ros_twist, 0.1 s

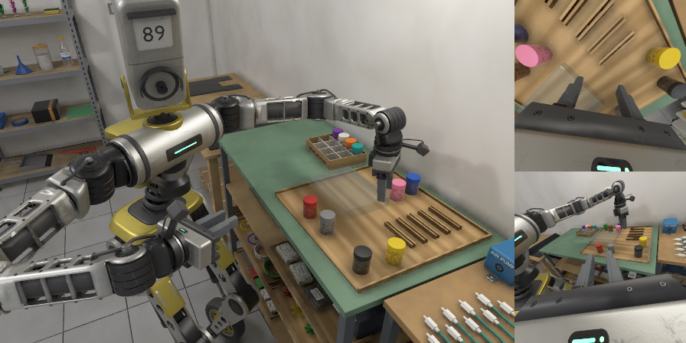R 370 -134 268, 0 98 -17, 100 0 0, 21. L 518 344 125, 7 1 -100, 12 -99 -1, 61. Base. Camera 777 -518 705, -55 66 -51, 79 62 -5

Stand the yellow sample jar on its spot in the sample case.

right_twist: {linear: {x: 0.000, y: 0.000, z: 0.000}, angular: {x: 0.00, y: 0.00, z: 0.00}}
right_gripper: {position: 0.021}
left_twist: {linear: {x: 0.165, y: -0.237, z: 0.014}, angular: {x: -0.01, y: -0.22, z: 0.09}}
left_gripper: {position: 0.061}
cmd_vel: {linear: {x: 0.000, y: 0.000}, angular: {z: 0.00}}
